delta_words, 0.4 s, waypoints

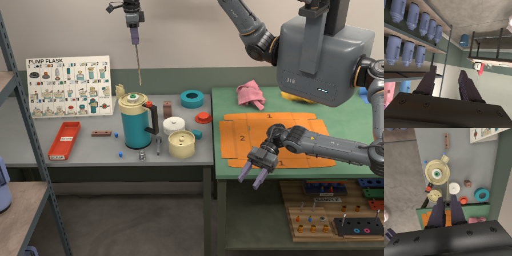R -250 656 1593, 1 100 1, -10 -1 100, 16. L 167 952 1050, -57 39 -72, 78 0 -62, 49. Base. Camera 1876, -2 57 82, 100 3 0

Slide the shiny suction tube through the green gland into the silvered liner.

R left 30 down 5 near 48 tipnear 1 ccw 2 close 6 L right 0
